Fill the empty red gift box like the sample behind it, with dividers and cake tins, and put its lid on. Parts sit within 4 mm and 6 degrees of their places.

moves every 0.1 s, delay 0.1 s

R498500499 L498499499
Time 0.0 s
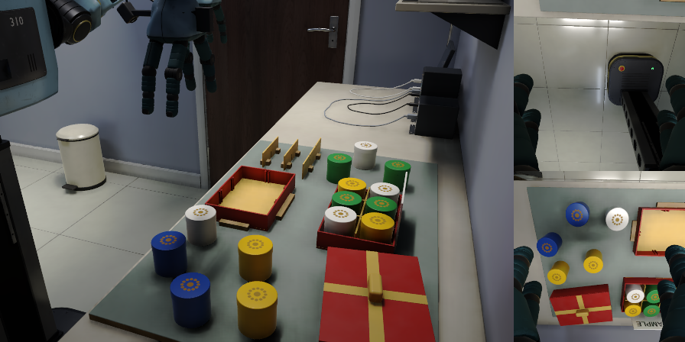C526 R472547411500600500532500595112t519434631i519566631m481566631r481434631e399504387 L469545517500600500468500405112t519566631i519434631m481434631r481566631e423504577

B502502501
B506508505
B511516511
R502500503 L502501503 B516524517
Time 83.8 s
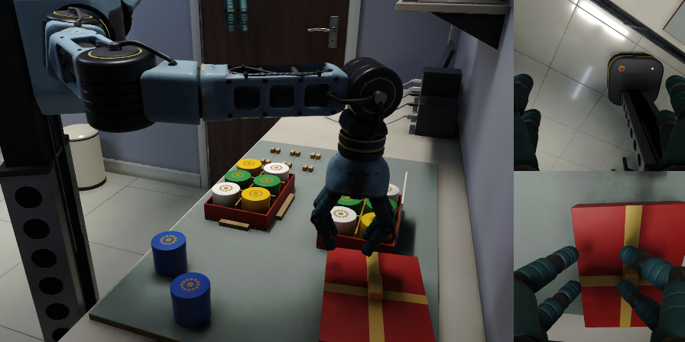C526 R535593382499600501598501479036t518474631i519526631m481525631r481474631e458537384 L483545587500600500517500401112t519566631i519434631m481434631r481566631e414505619

R514499477
R507499487
hold
hold
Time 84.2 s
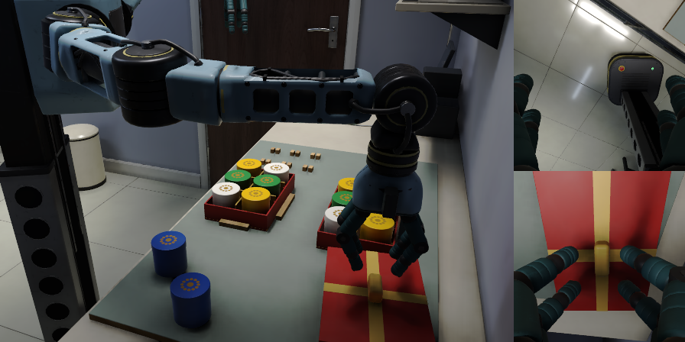C526 R540592373499600501598501480036t518474631i519526631m481526631r481474631e466538390 L483545587500600500517500401112t519566631i519434631m481434631r481566631e414505619

hold
hold
hold
R499499502
hold
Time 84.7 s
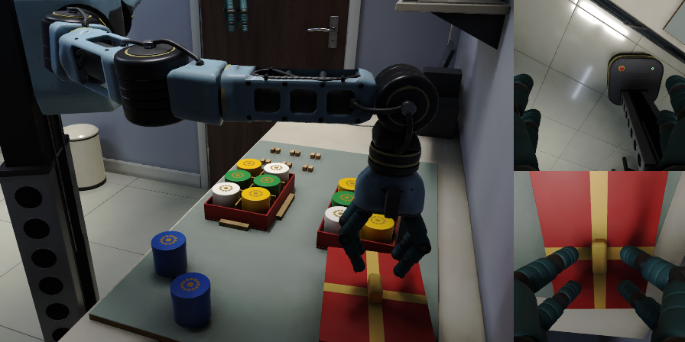C526 R541592372500600500598500481036t518474631i519526631m481526631r481474631e466538390 L483545587500600500517500401112t519566631i519434631m481434631r481566631e414505619

hold
R499499501
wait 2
R498506498
R498514496
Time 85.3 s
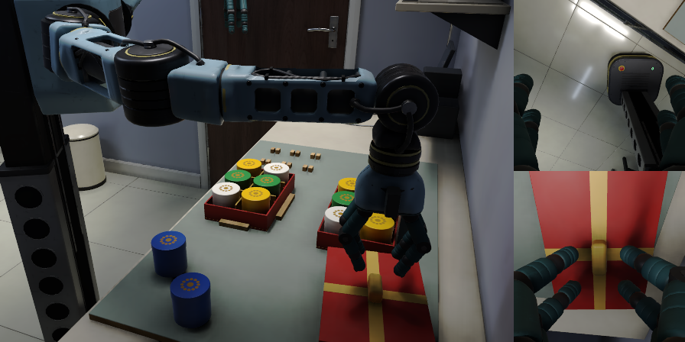C526 R541592372500600500598500481036t518474631i519526631m481526631r481474631e466538390 L483545587500600500517500401112t519566631i519434631m481434631r481566631e414505619

R498521496
R498523497t500505500i500495500m500495500r500505500
R498520498
R498515499t500505500
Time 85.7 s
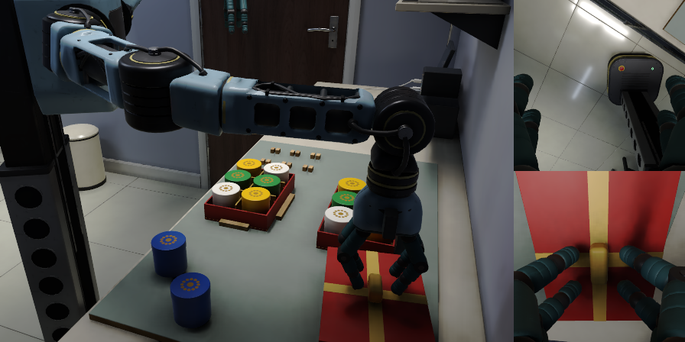C526 R541600371500600500598500480032t518476631i519524631m481524631r481476631e467540391 L483545587500600500517500401112t519566631i519434631m481434631r481566631e414505619

R499508500t500505500i500495500m500495500r500504500
R499504501t500505500i500495500m500495500r500504500
Rt500505500m500495500r500504500
Rt500505500i500496500m500495500r500504500
